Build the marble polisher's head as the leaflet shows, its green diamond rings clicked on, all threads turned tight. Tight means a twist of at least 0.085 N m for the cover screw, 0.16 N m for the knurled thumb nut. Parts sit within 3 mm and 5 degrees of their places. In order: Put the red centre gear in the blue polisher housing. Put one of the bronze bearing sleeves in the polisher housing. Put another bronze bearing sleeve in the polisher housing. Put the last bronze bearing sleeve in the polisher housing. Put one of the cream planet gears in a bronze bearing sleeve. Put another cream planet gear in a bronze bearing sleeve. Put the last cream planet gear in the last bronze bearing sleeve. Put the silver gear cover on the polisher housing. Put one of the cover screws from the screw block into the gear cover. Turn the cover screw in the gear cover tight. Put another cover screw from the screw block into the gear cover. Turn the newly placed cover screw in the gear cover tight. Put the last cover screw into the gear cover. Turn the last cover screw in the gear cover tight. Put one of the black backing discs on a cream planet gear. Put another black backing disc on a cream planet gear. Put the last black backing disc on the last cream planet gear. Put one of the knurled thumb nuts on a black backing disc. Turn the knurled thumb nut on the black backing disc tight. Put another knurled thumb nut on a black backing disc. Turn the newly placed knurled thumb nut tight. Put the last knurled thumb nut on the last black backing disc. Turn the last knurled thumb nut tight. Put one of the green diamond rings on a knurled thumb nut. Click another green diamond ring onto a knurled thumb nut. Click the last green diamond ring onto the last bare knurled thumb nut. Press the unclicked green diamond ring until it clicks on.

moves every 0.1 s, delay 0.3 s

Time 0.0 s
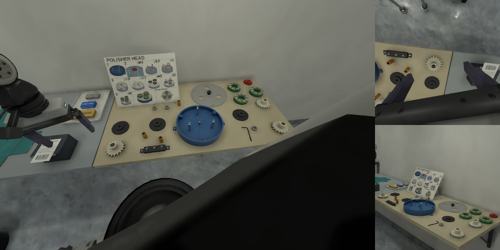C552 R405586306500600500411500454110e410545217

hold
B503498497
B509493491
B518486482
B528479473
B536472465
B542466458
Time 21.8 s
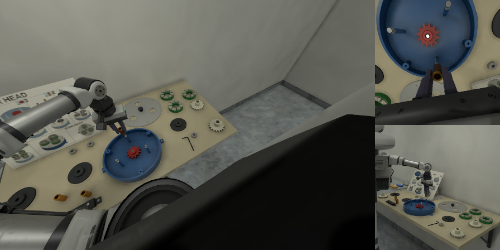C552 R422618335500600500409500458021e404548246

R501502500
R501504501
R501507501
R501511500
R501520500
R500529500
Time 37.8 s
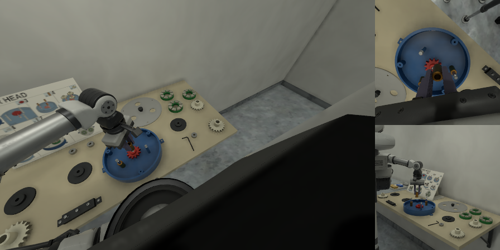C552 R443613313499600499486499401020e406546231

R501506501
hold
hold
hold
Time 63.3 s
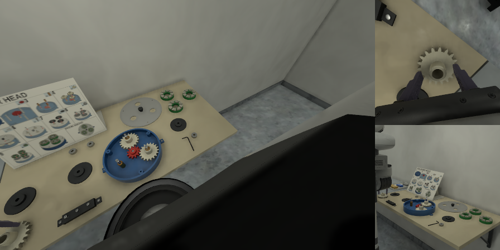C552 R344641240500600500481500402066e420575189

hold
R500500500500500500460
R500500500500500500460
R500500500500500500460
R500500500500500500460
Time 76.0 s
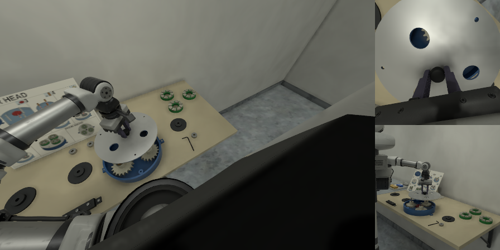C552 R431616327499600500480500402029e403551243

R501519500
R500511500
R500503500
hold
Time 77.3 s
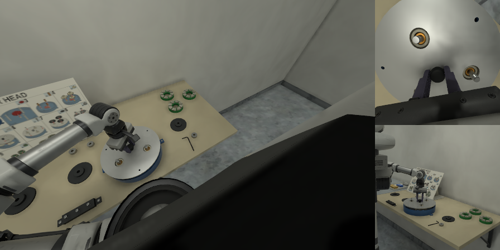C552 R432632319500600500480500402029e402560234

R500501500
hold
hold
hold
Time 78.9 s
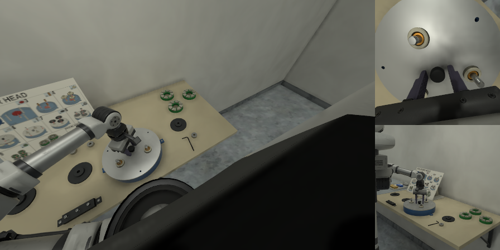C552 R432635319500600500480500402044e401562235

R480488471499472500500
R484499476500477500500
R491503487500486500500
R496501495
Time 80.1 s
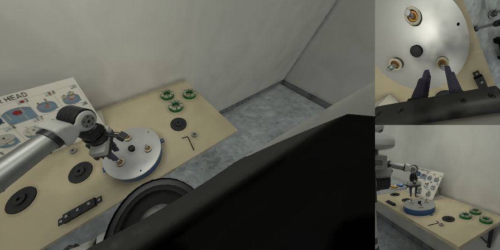C552 R423622306500600499523500403032e407553218

B480523499
B488513500
hold
hold
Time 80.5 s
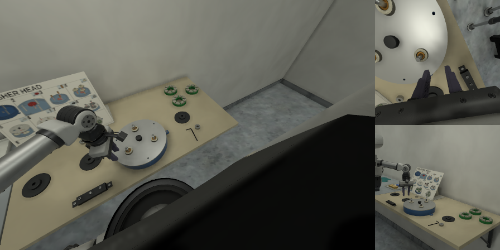C552 R423622307500600500523500403032e408553220

hold
hold
hold
hold
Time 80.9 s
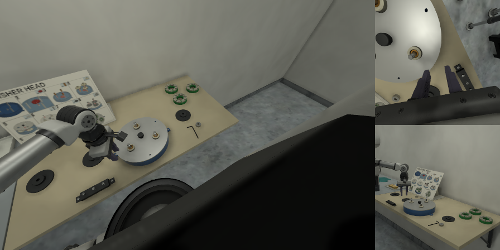C552 R423622306500600500523500403032e407553217

hold
R493504489500489500500
R485508477500478500500
R479512469500471500500
R476515466500467500500
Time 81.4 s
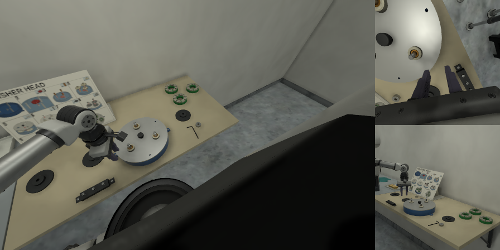C552 R423622306500600500523500403032e407553218

R476520465500465500500
R477523467500467500500
R483523475500476500500
R490521484500485500500
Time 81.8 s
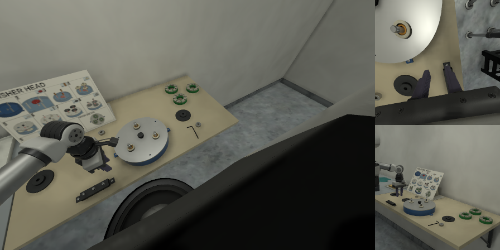C552 R415627295500600500559500419032e412554205

R495516492500493500500
R498511497500497500500
hold
R500502500
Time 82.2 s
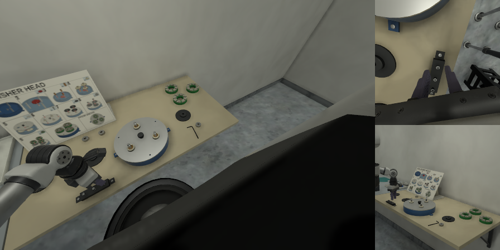C552 R408636284500600500584500446032e417557196

hold
hold
R500507501
R500514501
R500514501
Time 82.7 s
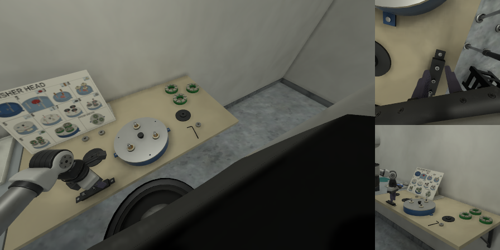C552 R407639283500600500586500449032e417559195

R500509500
R500504500
hold
hold
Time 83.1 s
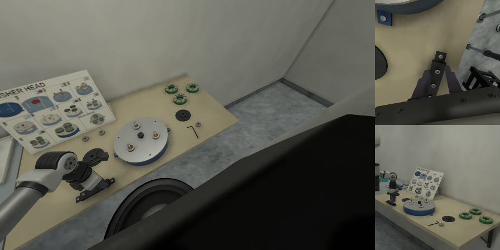C552 R407644283500600500586500449032e416561196

R500500500500500500468
hold
hold
hold
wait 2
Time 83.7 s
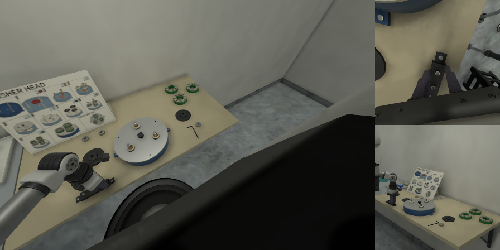C552 R407645283500600500586500449032e416562196

hold
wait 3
R500491500
R501481501500498500500
R507475505500489500500
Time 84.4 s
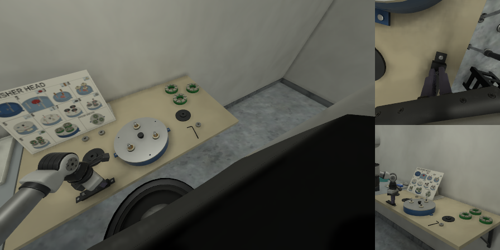C552 R407645283500600500586500449008e416562196

R514475509500478500500
R520480512500469500500
R522486514500464500500
R523490515500462499500
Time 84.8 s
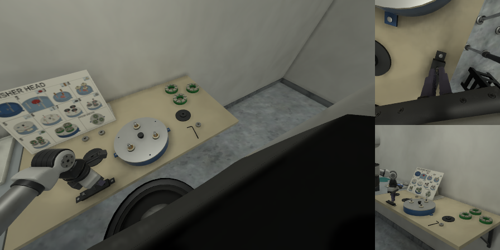C552 R408638284500600500589500454008e417558196

R523492515500462499500
R524494515500462500500
R523495514500462500500
R523495514500462499500
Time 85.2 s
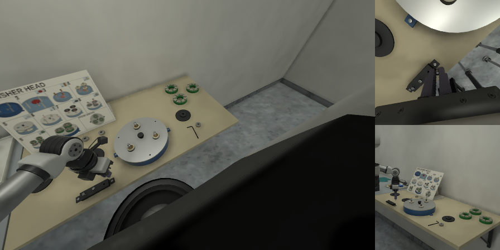C552 R417631290500600500600500503008e415552201

R523495515500462499500
R524496515500462500500e490504521
R523496515500462500500e488511519
R523496515500462500500e491501523
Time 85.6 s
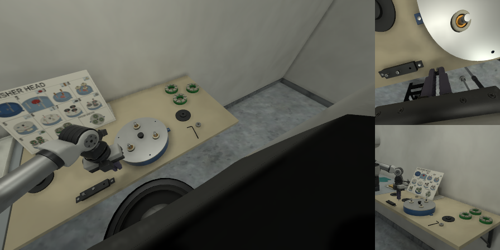C552 R427629296500600500583500555008e412547209

R523497514500462500500e495490526
R523497515500462500500e492502526
R523497515500462499500e490510524
R523499515500462499500
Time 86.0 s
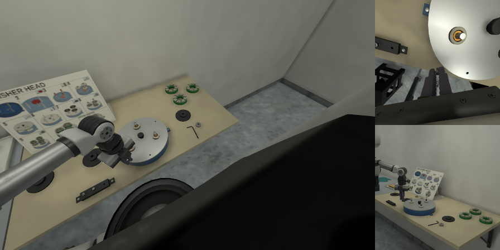C552 R437627302500600500541500591008e408547219

R522500514500463500500
R519502512500468500500
R515504509500475500500
R509505506500484500500
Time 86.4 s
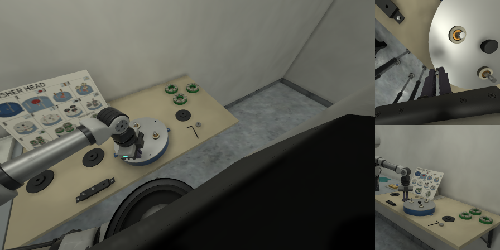C552 R447626308501600500487500599008e406547230

R505505504500491500500
R503504502
hold
hold
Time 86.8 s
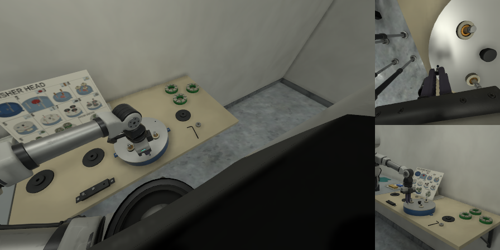C552 R454627313500600500452500588008e405544240

hold
R499502499500499500500
R499504499
R499506499
R500507500
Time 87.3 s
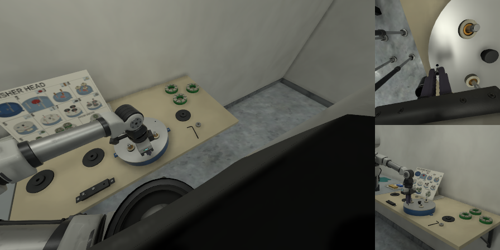C552 R455629313500600500449500586008e405544241

R500508500
R500508500
R500507500
R500506500
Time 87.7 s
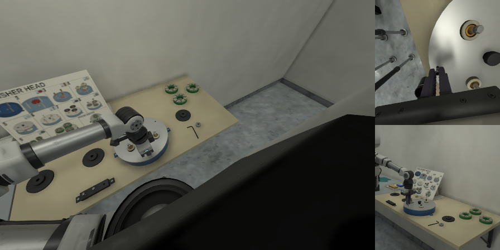C552 R454631313500600500448500586008e405545242

hold
hold
hold
R500503500
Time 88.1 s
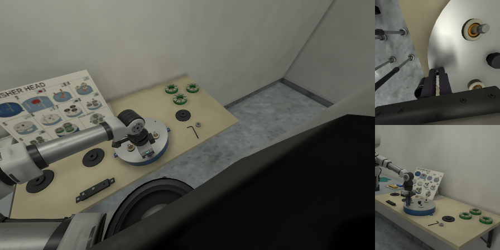C552 R454634313500600500448500586008e404547243

R500506500500504500500
R500505500500523500500
R500502500501543500500
R501501499501554500500e497510496
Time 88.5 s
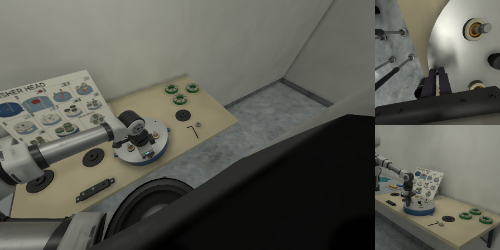C552 R454635313500600500449500586008e404547243

R501501499500556500500
R501501499500556500500
R500501499500556500500
R500501498500556500500
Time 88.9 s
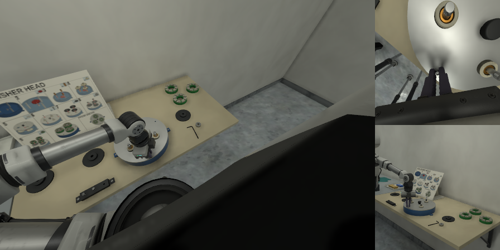C552 R454636313500600500508500600008e403550242

R500501498500556500500
R500501498500557500500
R500501498500557500500e499507499
R500501498500556501500
